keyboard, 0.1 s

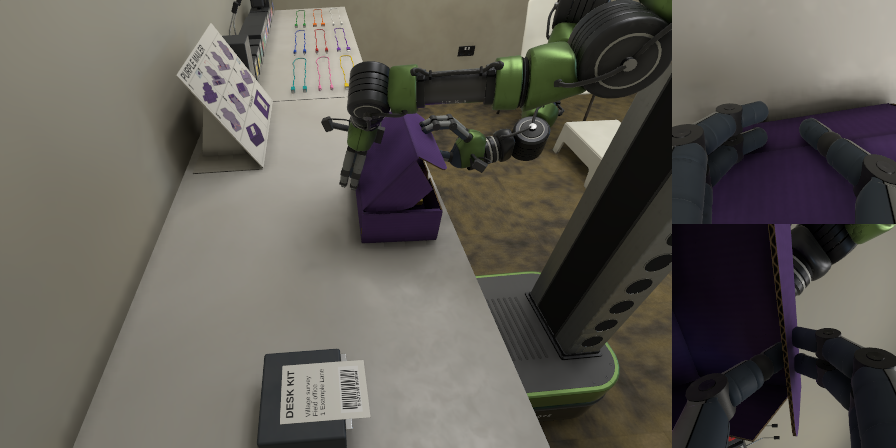R 174 402 708, -91 -41 -4, 41 -91 2, 0, tips 0 -2 143, 12 12 145, -12 13 145. L 18 485 672, -21 98 -1, 23 6 97, 24, tips 0 21 146, 12 -20 146, -12 -20 146. Base. Camera 571, -2 68 73, 100 3 0

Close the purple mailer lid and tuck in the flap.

R> a2 f1 l1
